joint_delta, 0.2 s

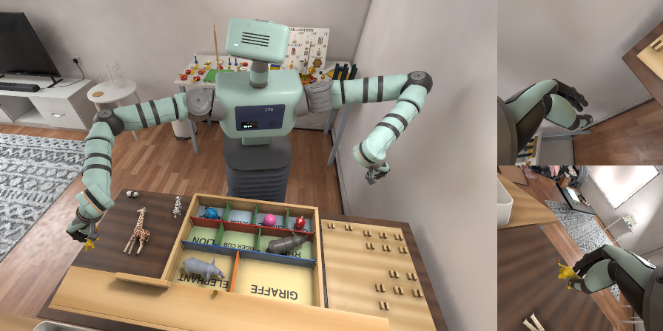R joints 65 88 -62 86 95 -109 144, 502 -572 142, 0 0 -100, -2 -100 0, 8, tips 13 29 104, 20 50 105, 5 50 105. L joints 111 95 -113 131 -141 132 -82, 333 403 160, -25 -3 -97, 13 -99 0, 15, tips 13 -25 104, 20 -53 105, 5 -53 105. Torso joints 193. Base. Camera 881 -86 818, -70 4 -71, 6 100 -1

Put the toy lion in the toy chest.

R481527511582474542459492t501515494i499494497m500493497 L500500500500500500500501t500500500i500499500m500500500
